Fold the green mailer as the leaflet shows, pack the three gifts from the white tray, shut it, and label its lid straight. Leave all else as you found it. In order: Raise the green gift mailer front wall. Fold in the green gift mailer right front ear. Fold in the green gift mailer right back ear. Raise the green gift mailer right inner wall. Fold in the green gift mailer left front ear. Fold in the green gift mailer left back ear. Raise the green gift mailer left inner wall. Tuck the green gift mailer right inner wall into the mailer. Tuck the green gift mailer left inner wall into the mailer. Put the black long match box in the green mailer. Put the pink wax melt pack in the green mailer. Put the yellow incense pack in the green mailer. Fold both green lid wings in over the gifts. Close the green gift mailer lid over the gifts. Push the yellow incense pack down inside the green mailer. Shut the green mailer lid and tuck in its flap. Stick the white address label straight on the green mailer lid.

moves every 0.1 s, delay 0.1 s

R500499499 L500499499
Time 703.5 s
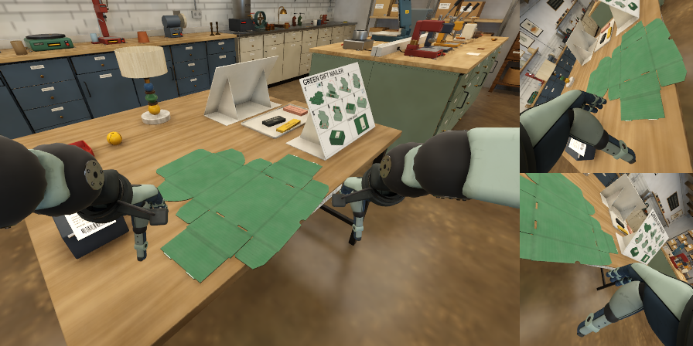C534 R546589335500600499499501600081t513490603i518589604m503590605r489590602e577513252 L457579318500600501502501400081t513510603i518411604m503411605r489410602e412518243 E499534

R500498499 L500498499
R500494499e500495501 L500494499e500495501
R500488499e500489501 L500489499e500488501
R500483499e500483502 L500483499e500483501
R500479499e500480501 L500479499e500480501
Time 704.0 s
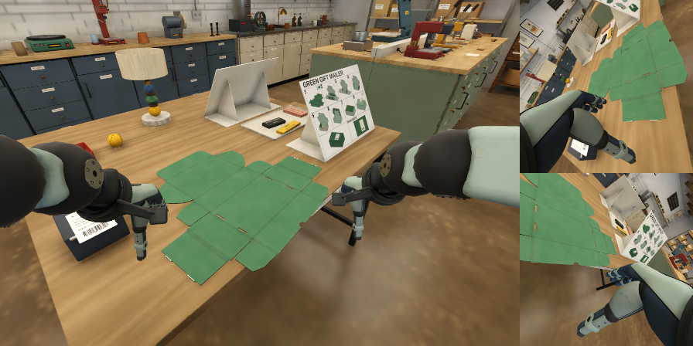C535 R546589335500600499499501600081t513490603i518589604m503590605r489590602e577513251 L457579318500600500502500400081t513510603i518411604m503411605r489410602e412518243 E499534

R501475499e499478500 L500474499e501478500
R501473499e499478499 L500473499e501477499
R500476499e499479500 L500476499e501479500
R500478499e500480501 L500478499e501479501
R500479499e500480501 L501479499e500479501
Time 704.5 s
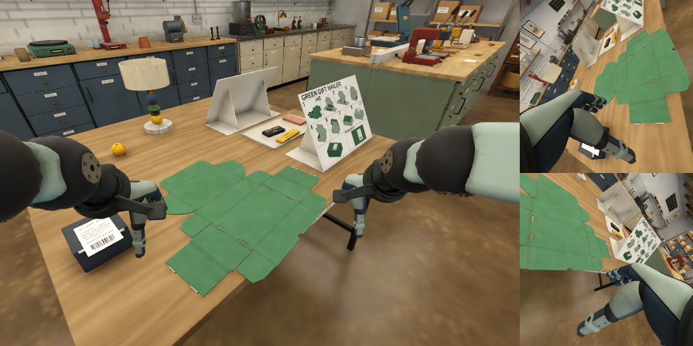C534 R546587335500600499499501600081t513490603i518589604m503590605r489590602e576513251 L457577318500600500502500400081t513510603i518411604m503411605r489410602e412517242 E499534

R500478499e500479501 L501478499e500479501
R500479499e499479502 L500479499e500479502
R500479499e499479502 L500479499e500479501
R500480499e500480502 L500480498e500480501
R500479499e500480501 L500479499e500480501
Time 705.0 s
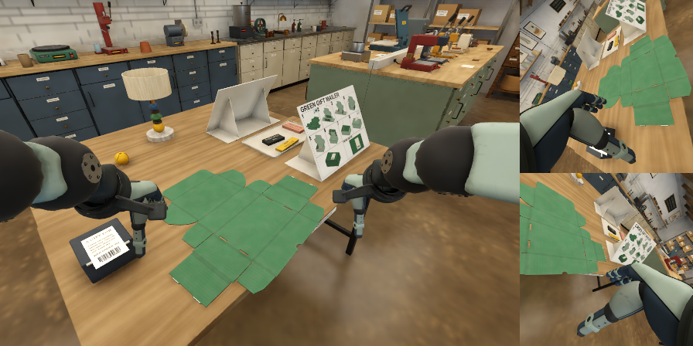C534 R546587335500600499499501600081t513490603i518589604m503590605r489590602e576513251 L457577318500600500502500400081t513510603i518411604m503411605r489410602e412518242 E499534

R501478499e500480501 L500478499e500479501
R501478499e500479501 L500478499e501479501
R500478499e500479501 L500479499e501478501
R500480499e499479502 L500480499e500479502
R500479499e499479501 L500478499e500479501
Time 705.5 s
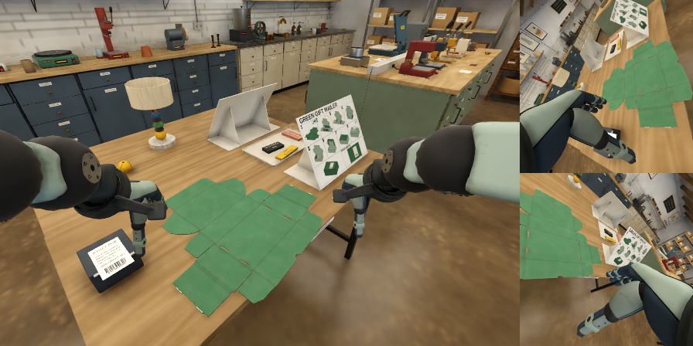C534 R546587335500600499499501600081t513490603i518589604m503590605r489590602e576514251 L457577318500600500502500400081t513510603i518411604m503411605r489410602e412519242 E499534

R500479499e500479501 L500478499e500479501
R500478498e500479501 L501479498e501479501
R500479498e500480502 L501480498e500479502
R500482499e500480503 L500482499e500479503
R500488499e500483504 L500487499e499483503
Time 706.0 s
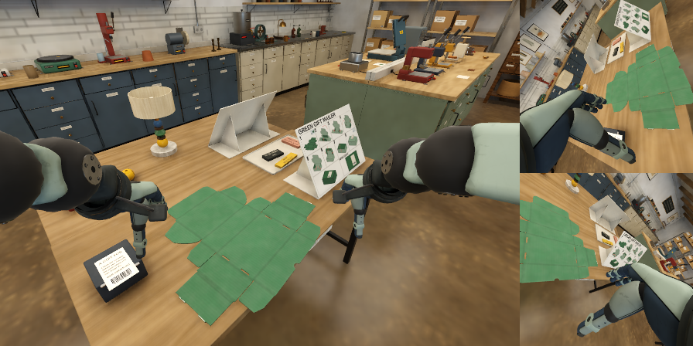C534 R546588335500600499499501600081t513490603i518589604m503590605r489590602e576513251 L457578318500600501502501400081t513510603i518411604m503411605r489410602e412518243 E499534

R500493499e500490503 L500493499e500490503
hold
hold
hold
hold
hold
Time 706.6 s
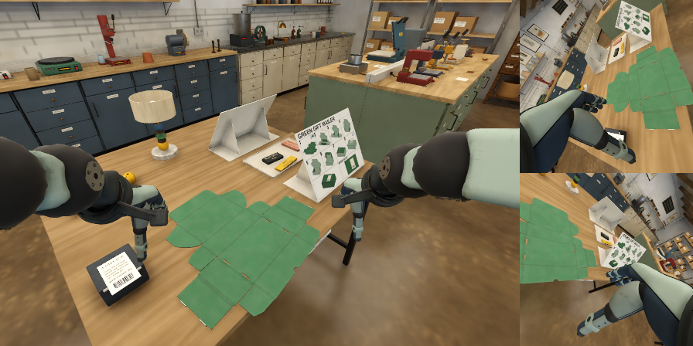C534 R546589335500600499499501600081t513490603i518589604m503590605r489590602e577513251 L457579318500600500502500400081t513510603i518411604m503411605r489410602e412518243 E499534

B501498502
B502493509
B505484518
B508475528
B512467538
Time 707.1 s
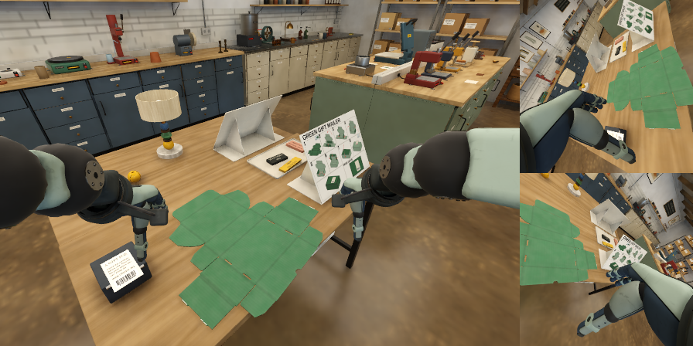C534 R546589335500600499499501600081t513490603i518589604m503590605r489590602e577513251 L457579318500600501502501400081t513510603i518411604m503411605r489410602e413518244 E499534

B515461546
R502500500 B518454554
B520447561
B521443567
B523440571
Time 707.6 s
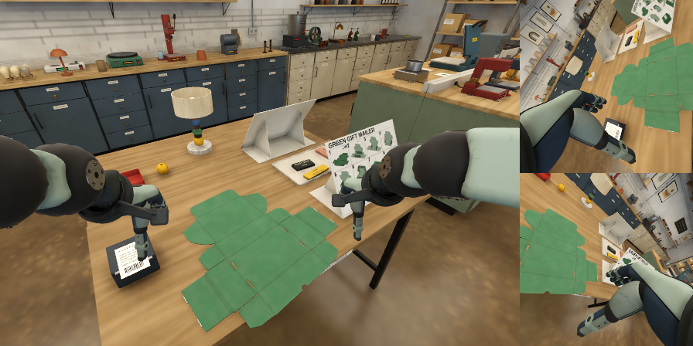C534 R546589335500600499499501600081t513490603i518589604m503590605r489590602e575513249 L457579318500600500502500400081t513510603i518411604m503411605r489410602e410518245 E499534

B525437574
B526434577
B526434578
B527434578
B526435577
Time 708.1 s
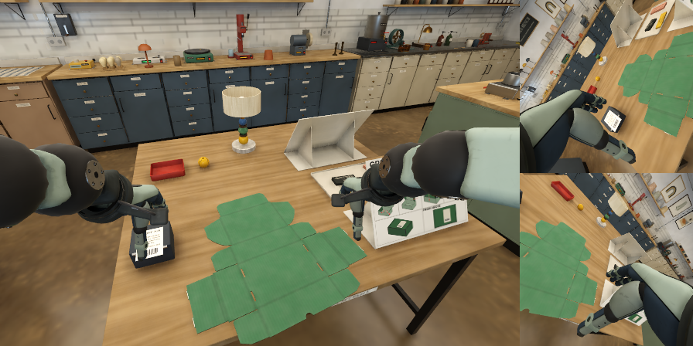C534 R546589336500600499499501600081t513490603i518589604m503590605r489590602e574513249 L457579318500600500502501400081t513510603i518411604m503411605r489410602e409518245 E499534

B524438573
B523441569
B521445564
B519451558
B517456552
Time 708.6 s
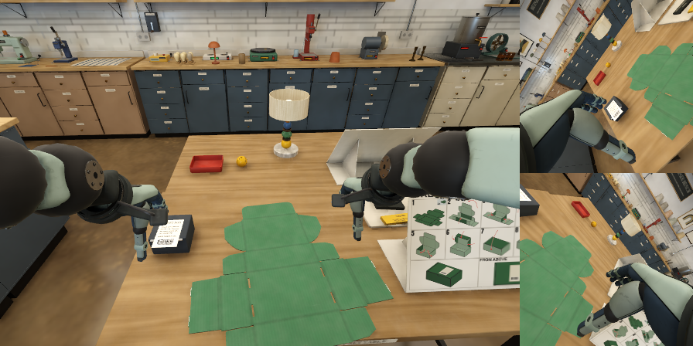C534 R546589335499600499499501600081t513490603i518589604m503590605r489590602e576513252 L457579318499600500502500400081t513510603i518411604m503411605r489410602e411518243 E499534

B514463543
B510470534
B507479525
B504487515
B502494506
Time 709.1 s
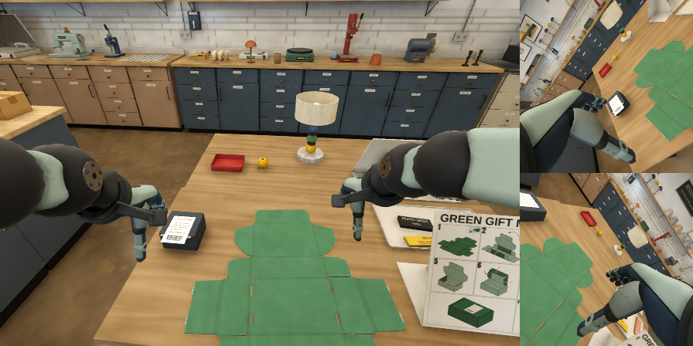C535 R546589335499600499499501600081t513490603i518589604m503590605r489590602e576513251 L457579318499600500502501400081t513510603i518411604m503411605r489410602e411518242 E499534

hold
hold
hold
hold
hold
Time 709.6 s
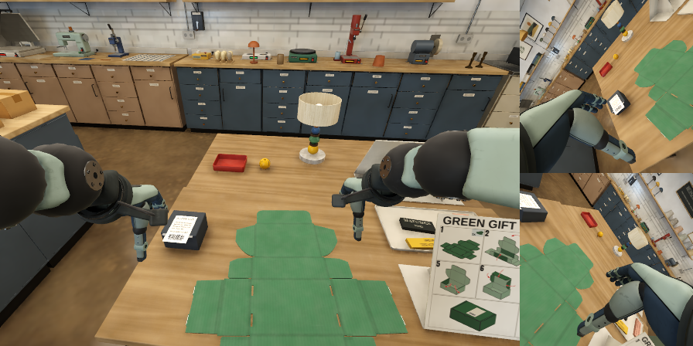C534 R546589335500600499499501600081t513490603i518589604m503590605r489590602e577513251 L457579318500600500502501400081t513510603i518411604m503411605r489410602e412518243 E499534

E500510
E501534
E502561
E502576
E502568
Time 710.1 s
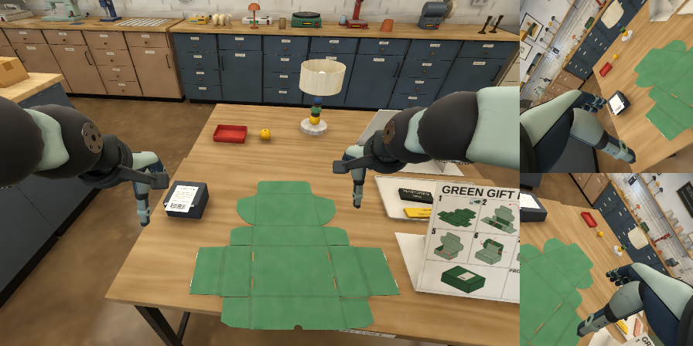C546 R547584337500600499499501600081t513490603i518589604m503590605r489590602e577508253 L458574320500600500501500400081t513510603i518411604m503411605r489410602e412513245 E500546

hold
hold
hold
hold
hold
hold
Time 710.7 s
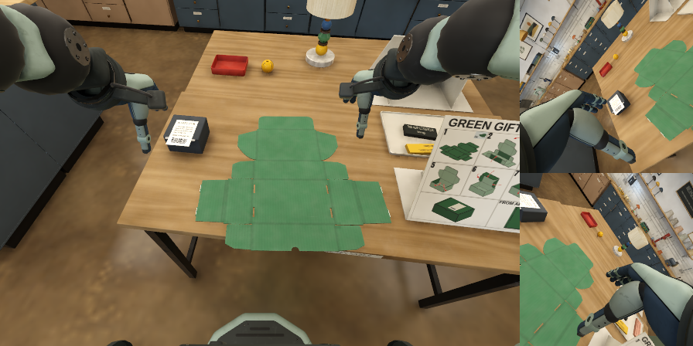C554 R547580339500600499500501600081t513490603i518589604m503590605r489590602e577504255 L458571322500600500501500400081t513510603i518411604m503411605r489410602e412509248 E500554

hold
R498513501500492500500 L508519498501504500500t500498501i500502501m500503500r500503500e493510517
R496526504499484500500 L516539498502508500500t500494501i500506501m500506500r500506500e487520534
R495533507499481500500 L519548499503509500500t500491501i500509501m500509500r500509500e488525541
R496532508499481500500 L519548500503509500500t500490500i500510500m500510500r500510500e495522537
R496531505500481500500 L519547498503509499500t500490500i500510500m500511500r500511500
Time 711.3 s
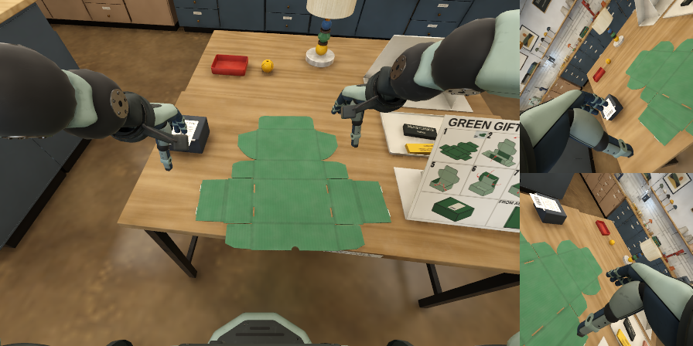C554 R545593341500600498475502597081t513490603i518589604m503590605r489590602e582510262 L465589322500600504488504401068t513501605i518421605m503420605r490419602e408518262 E500554

R495531504500481500500 L520547495504510499500t500489500i500510500m500511500r500511500
R495530504500482499500 L520545495504510499500t500495500i500502500m500501500r500506500
R495531505500482499500 L520546497503509499500t501483499i500509500m500504500r500505500
R495532506499481500500 L520546497503509499500t500498500i500502500r500502500
R495533506499481500500 L521546495504510499500t500499500i500503500m500505500r500502500
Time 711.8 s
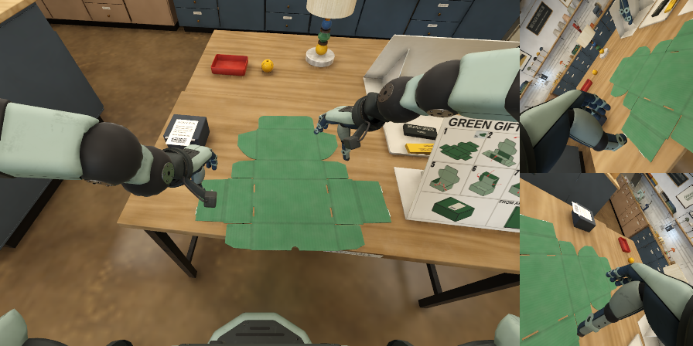C554 R542610344502600497443503582081t513490603i518589604m503590605r489590602e585519275 L476614321502600509471510405042t513485604i518432606m503429605r490431602e415527280 E500554

R495534505499481500500 L524545493504511498500
R495535504500481499500 L525543490505512498500r500501500
R494538505500481499500 L527540487506512498500
R494541505500482499500 L530537485506512497500
R496547504500484500500 L534533481506513496500
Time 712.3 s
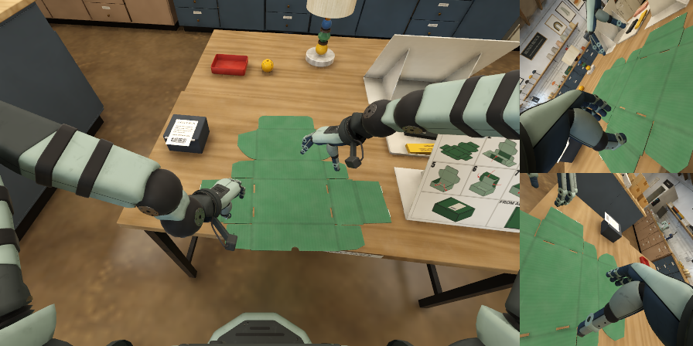C554 R540630347504600497419505558081t513490603i518589604m503590605r489590602e583533288 L490637316509598517452519414044t513489604i518432606m503432605r490432602e422547296 E500554

R497549503500488500500 L535527478507513495500
R498543501500493500500 L534521477507512495500
R499536499 L532517478506511495500e500555507
R500524499 L531514479506510495500e506556502
R500511499 L529513481506510495500e516549503
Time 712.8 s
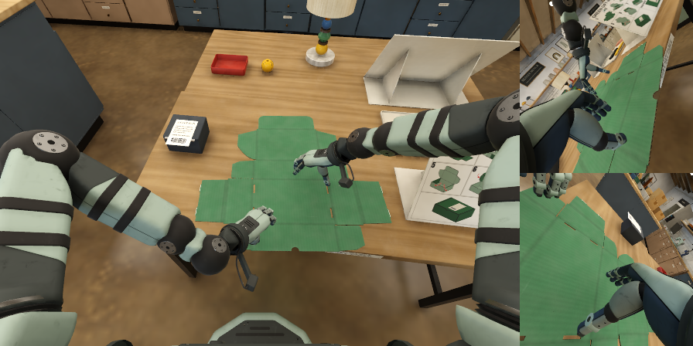C554 R539651348504600497412505548081t513490603i518589604m503590605r489590602e581549297 L509649305521595524437532429044t513489604i518432606m503432605r490432602e424576301 E500554

R499502499 L522510486505508495500e519531502
L511504493e511515501
L503500498e502505500
hold
hold
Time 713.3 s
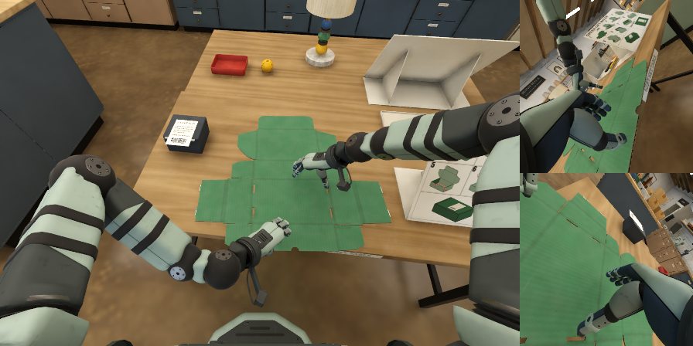C554 R539652348504600497412505548081t513490603i518589604m503590605r489590602e580549297 L515651301527593526434537435044t513489604i518432606m503432605r490432602e429584301 E500554

hold
hold
R500498498 L499499498
hold
L499499497
L499499498
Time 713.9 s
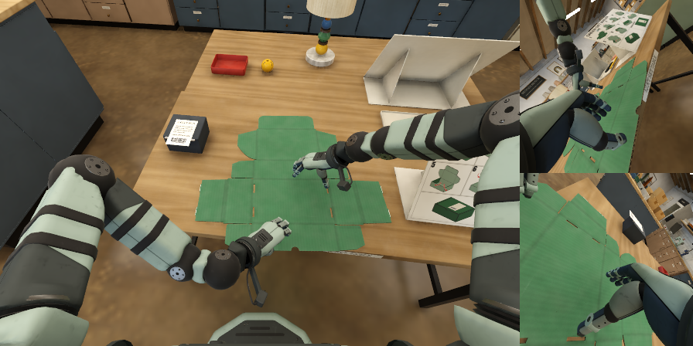C554 R539651348504600497412505548081t513490603i518589604m503590605r489590602e581549297 L515651301527593526434537435044t513489604i518432606m503432605r490432602e429584301 E500554

hold
R500501499 L499500499
R499513499 L500504498
R499524499 L501508497
R499524499 L502510497
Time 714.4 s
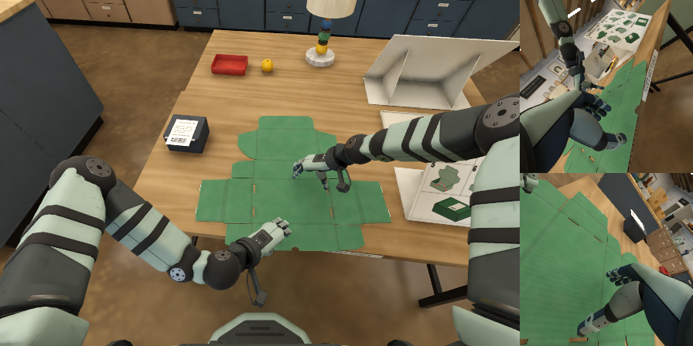C554 R539657348504600497412505548081t513490603i518589604m503590605r489590602e580553299 L515652301527593526434537435044t513489604i518432606m503432605r490432602e429586301 E500554

R499515499 L502510497
R499510498 L501510497
R500509498 L501509497
R500509498 L500506498
Rm500502501
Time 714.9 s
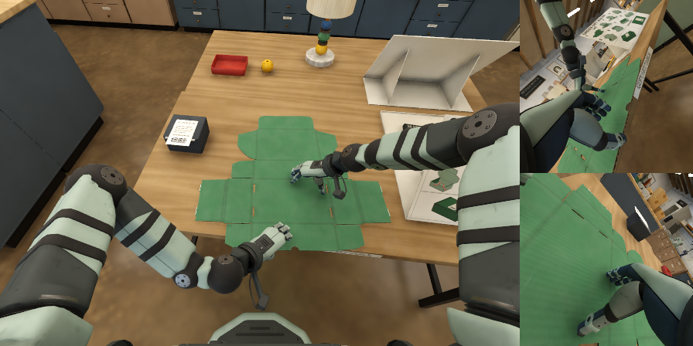C554 R538661349502600499412502548081t513490603i518589604m503588604r489590602e580557301 L516657301527593526434538435044t513489604i518432606m503432605r490432602e432590302 E500554

R501508498
Rm500503501
hold
Rm499504502
L499500501
Rm499505502
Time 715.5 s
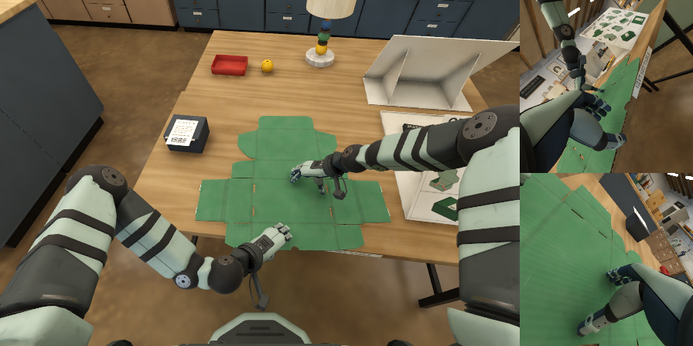C554 R538661349501600500412501548081t513490603i518589604m504588605r489590602e580558301 L516657301527593526434538435044t513489604i518432606m503432605r490432602e432590302 E500554

hold
Rm499506501
Rm499506500
hold
Rm499507500 L500504501
R500508498m499507500 L499511502
L499513506
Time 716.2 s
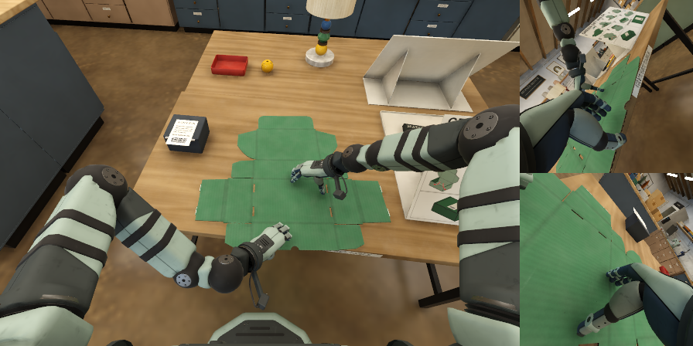C554 R538661350501600500412501548081t513490603i518589604m504588606r489590602e580558301 L516659302527593526434538435044t513489604i518432606m503432605r490432602e432591302 E500554

Rm498508499 L499507513
L500498514
L499490509
R501506497 L500483506t498498500e492485501
Rm501498501 L500479507t497496500
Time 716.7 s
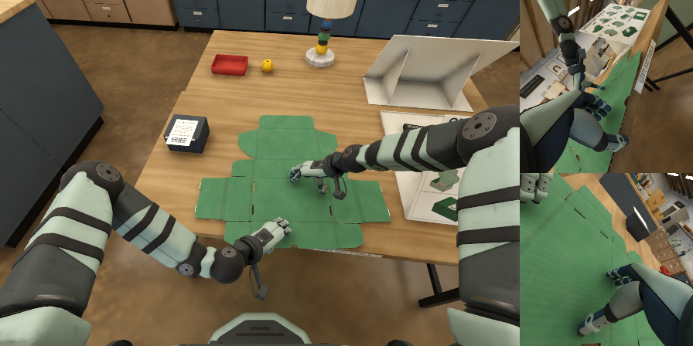C554 R538661349502600500412502548081t513490603i517590604m501597604r489590602e580558300 L516658306527593526434537435049t515493605i518432606m503432605r490432602e430587302 E500554

Rm501496502 L500477510500499500500t497494500
Rm502494502 L499477514499496500500t497492500
R501506496m503493502 L499477520497492499500t497490500
Rm503492502 L499478527495487499500t496488500
Ri501499501m504491502 L498482533494484498500t496485500e494494498
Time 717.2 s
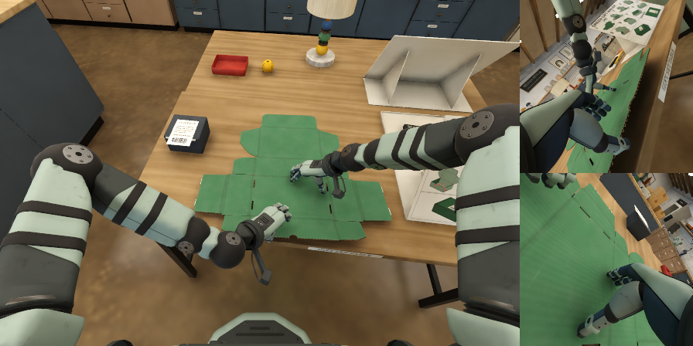C554 R538661350504600499413503549081t512489603i517590604m500596604r489590602e580557301 L516647313525594524442534426053t514498604i518432606m503432605r490432602e427576302 E500554

Rt501501500i502498501m504490502 L498487537495483498500t496483499e498504500
Rm505488502 L496495536495483498500t496484499
Rm505487502 L496500534495484497500
Rm505486502 L496506530495485497500t497489499
Rm505484502 L496510526496486497500t497492499
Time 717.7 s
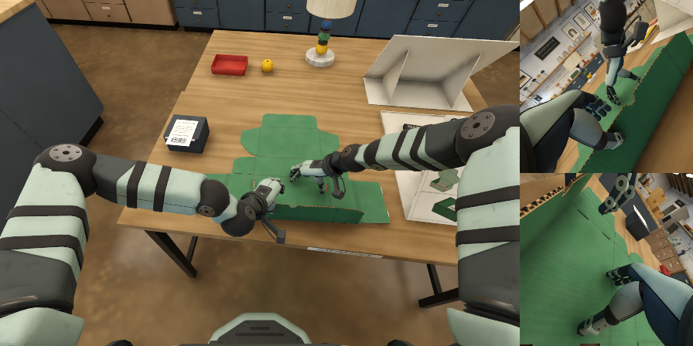C554 R538661350502600500413502549081t513490603i518589604m501596604r489590602e580558300 L514645330523595521468528410041t512485604i518432606m503432605r490432602e428579302 E500554

Rm505484503 L497508512494490496500t499499500i500503500m500504500r500503500
Rm505483503 L497503493490497494500t500502500i500507500m500507500r500507500
Rm504484503 L497502479489502494500t501502500i500510500m500510500r500510500
Ri499501500m503484503 L497506472491503496500i500508500r500510500e488507495
L497508471493502498500t500491499i500502499m500500499r500503500e491510496
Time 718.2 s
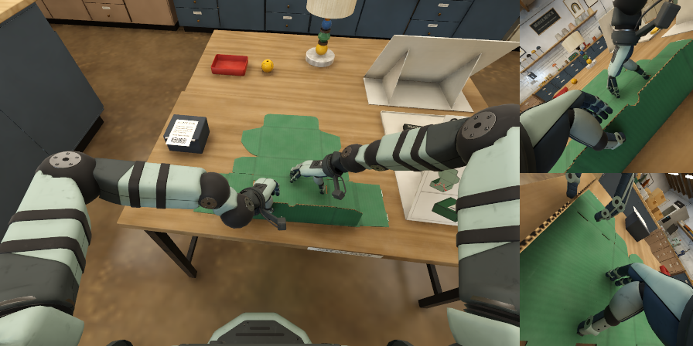C554 R538661349502600500413502548081t513490603i518588605m505590605r489590602e580557300 L513648326530595507475515404034t513488604i518441606m504441605r490441602e425583301 E500554

Rm502485502 L497508471493502498500t500489499i500500499
Rm501486502 L497506477495501499500t500487498i500502499m500500499r500501500
L499503488t501490498i500504499m500503500r500503500
Rm500486502 L500500496499500500500t501492498i500505499m500504500
Lt500493499i500505500m500504500r500503500
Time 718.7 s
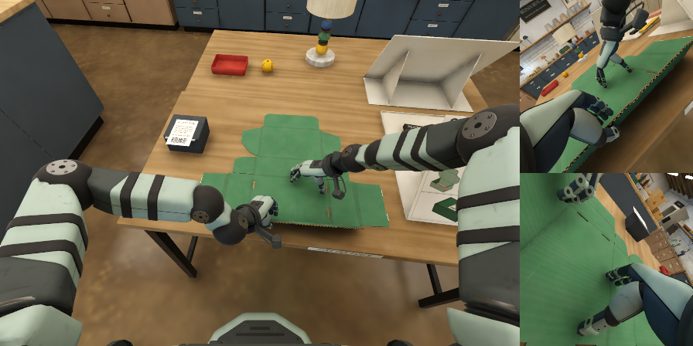C554 R538661349502600500412502548081t513490603i518588605m505589605r489590602e580557300 L511651317532595500473509404017t513473602i518445604m504442604r490444602e423585300 E500554

L501499500t500493499i500504500m500503500r500503500
Lt500492498i500505499m500504499r500503500
Rm500487502 Lt501491497i500506498m500504499r500504500
Lt501491497m500504499
Lt501492498i500504499m500504500r500503500
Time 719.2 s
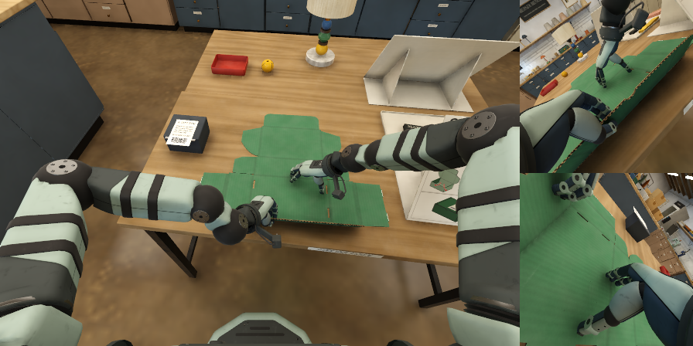C554 R538661349502600500412502548081t513490603i518588605m504589605r489590602e580557300 L512651317532595500473508404003t513466601i518451603m504448604r490449602e423585300 E500554

Rm500487502 Lt499512504i500493503m500497502r500496500
Rm500487503 Lt499515504i500492503
Lt499516503i500492502
Rm500488503 Lt500504501i500499500m500499500
Lt500498500
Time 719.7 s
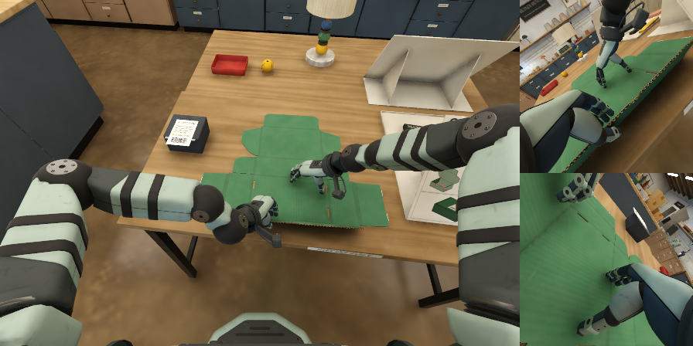C554 R538661349501600500412501548081t513490603i518588605m504589606r489590602e580557300 L512651317532595500473509404023t512480605i518444606m504446605r490445602e423585300 E500554

hold
Rm500488502 L500500500t500497499
Lt500497499
hold
Rm500489501
Lt500499500
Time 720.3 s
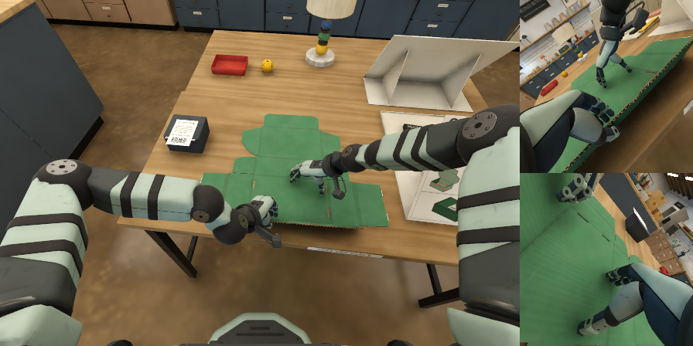C554 R538661349501600500412501548081t513490603i518588605m503589606r489590602e580557300 L512651317532595500473509404018t513476604i518445606m504446605r490445602e423585300 E500554

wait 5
Rm500490502
hold
L499500501500501500500t500501500i500503500m500502500r500502500
L495500506500505500500t500495499i500504499m500501500r500505500
L491499511500508500500t501486496i500508498m500503499r500506500
L493499508t502477492i499512496m500505498
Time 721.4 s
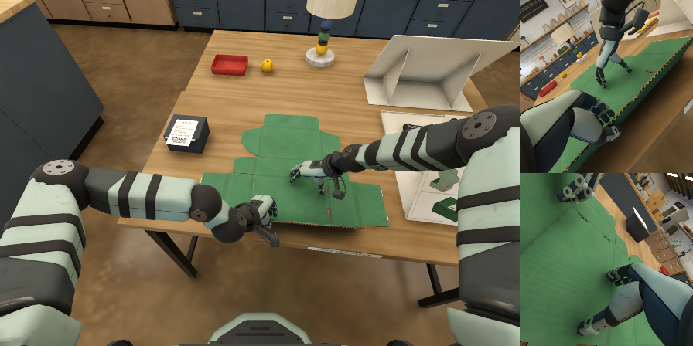C554 R538661349501600500412501548081t513490603i518588605m503590605r489590602e580558300 L511651318532595499471508405016t513475604i518447605m504447605r490447602e421584299 E500554

L497500503t502480492i499510496m500505498
Lt498508502i500495501m500499501r500496500
Lm500498502r500502500
Rm501490501 Lm500502501r500505500
L500499500500501500500t499503501i500497501
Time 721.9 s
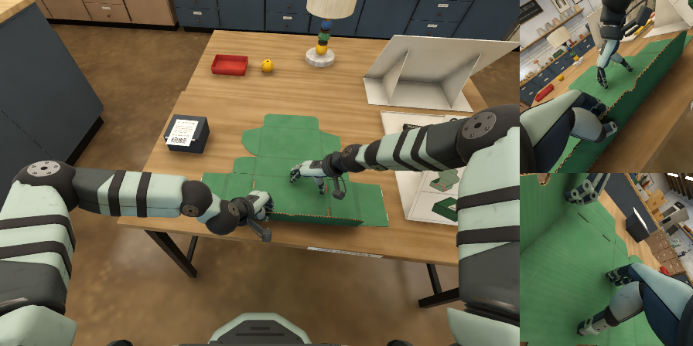C554 R538661349501600500412501548081t513490603i518588605m503589605r489590602e580558300 L509651320531595497466509406009t514471603i517450604m504449605r490450602e418583298 E500554

Rm501490502 Lm500505500r500506500
Lm500504500
Lm500504500
Lt500497500i500501500m500499500r500498499
Lt501482494i500509497m500503498
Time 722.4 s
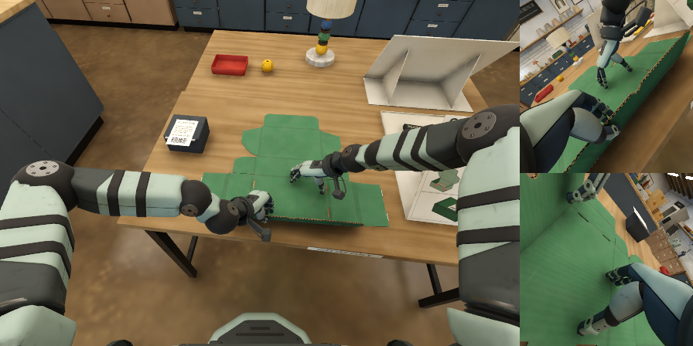C554 R538661349502600500412502548081t513490603i518588605m504590605r489590602e580557300 L509651320531595497465509407011t513475605i517447605m504456605r490458603e418583298 E500554

Lt503469486i500517493m500506496r500498500
Lt505465480i499519491m501509495
L501500500t504475486i499512495m501508496
Lt503475485i497513494m500509495r500501500
Rm500491502 L502501499t502472483i496515493m499510495
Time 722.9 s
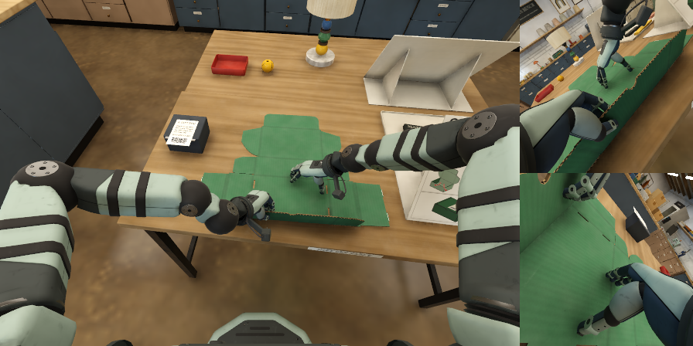C554 R538661349502600500412502548081t513490603i518588605m504589605r489590602e580557300 L509651320531595497466509406000t515465602i521454603m505456604r490456602e418583298 E500554

L501506499r500501500
R504502496498499497500t500507501i500498500m500493501r500498500 L500511500t504471483i500517492m503511495r500502500
R505484495501497500500t500511501i500494500m500493500r500495500e509489494 L499513502
R507465494505495504500t500513501i500492500m500491500r500492500 L499514504
R516457489508494507500t500512501i500491500m500492500r500490500 L501514502t503470482
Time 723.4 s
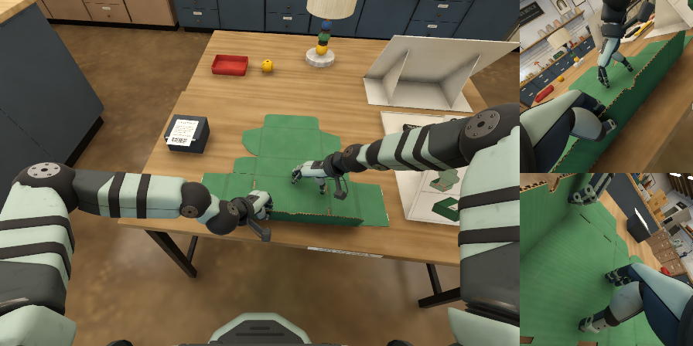C554 R539659348502600500411502546076t513496604i518584606m503584606r490587602e582556300 L509652321533595498466510407000t515465602i517455603m505457604r489458602e418584298 E500554

R526462482509493507500t500511501i500491500m500491500r500489500
R534469477508493507500t500511500i500490500m500490500r500489500
R537473475508494507500t500511500i500489500m500489500r500489500
R539476474508494508500t500510500i500490500m500489500r500489500
R534479476508494507500t500502500i500493500m500489500r500489500
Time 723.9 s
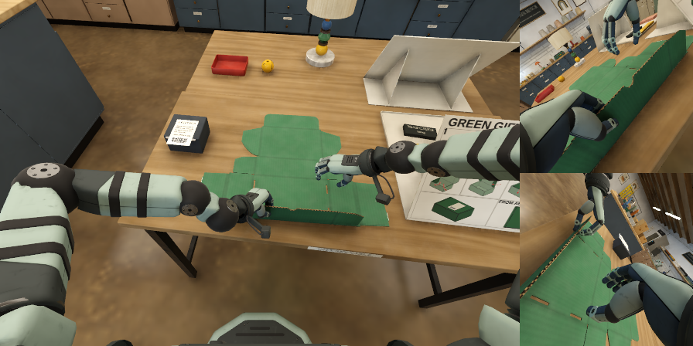C554 R554638338487598517408482533040t513515605i517567606m503568606r490569602e604543280 L509652323533594499466510407000t516465602i518455603m506457604r489458602e417584298 E500554

R520488485505496504500t500503500i500495500m500495500r500495500
Rt500500499i500499500m500499500r500496500
R501501501t500511498i500493499m500498499
R500501501499500500500t500501500i500498500m500498500
Rt500506499i500495499m500497499r500499500
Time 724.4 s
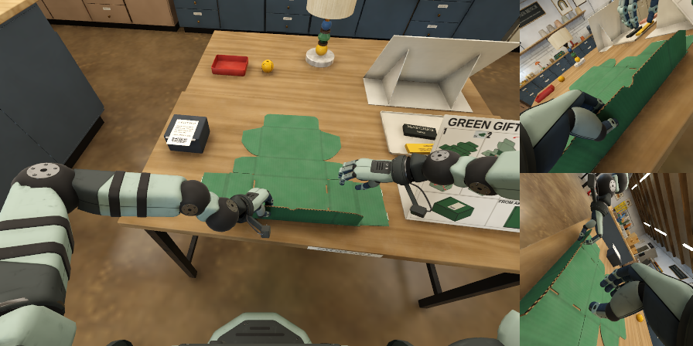C554 R561634334481596523407475528025t513522604i517558605m503560605r490560602e609542275 L509652323533594499466510406000t516465602i518454603m506457604r489458602e417584298 E500554

R501500500t500497501i500501500m500499500
L501513496
L501506496
L501498496
L493496494499500501500e493499497
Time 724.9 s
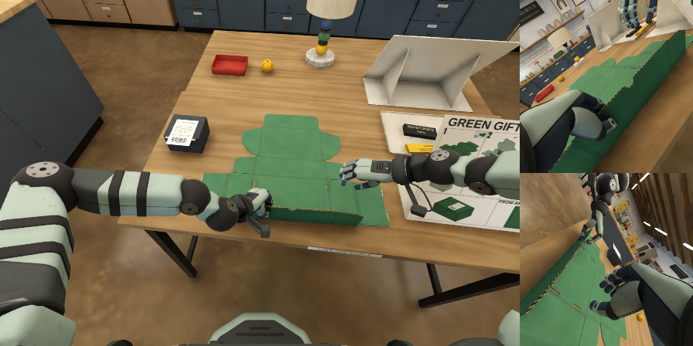C554 R561634333481596522407475528026t513520605i517558605m503559605r490560602e609542274 L508651322532595497466509407000t516464602i518454604m506457605r489458602e417583298 E500554

L482497492500499500500
L473498490
L471498489500499500500
L472499490r501506497
L473500492499499500500
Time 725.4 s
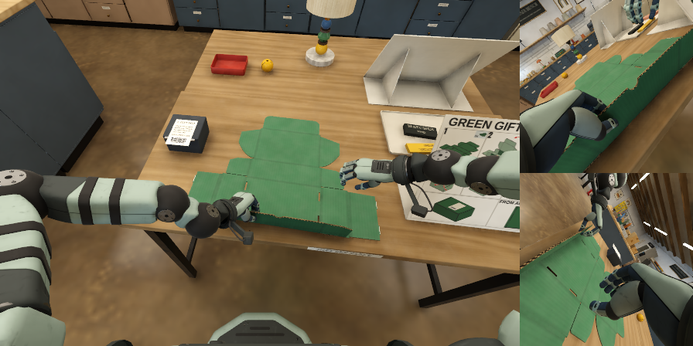C554 R561634333481596522407475528026t513520605i517558605m503559605r490560602e609542273 L496650318531595498467509406000t515465603i518455604m506456605r489458602e405582291 E500554

L473500492499498500500
L473500491
L481500493
hold
hold
